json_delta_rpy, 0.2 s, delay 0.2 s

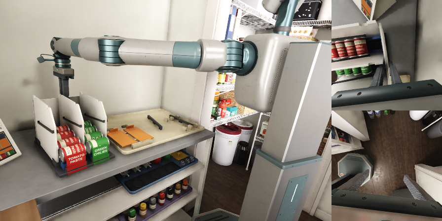R 278 -497 143, 0 0 -100, 0 -100 0, 128. L 482 838 196, 0 0 -100, 92 40 0, 20. Base. Camera -527 752 467, 87 -40 -29, -39 -92 10

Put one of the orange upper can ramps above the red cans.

{"left": {"position": {"x": -0.2, "y": 0.1, "z": 17.5}}}
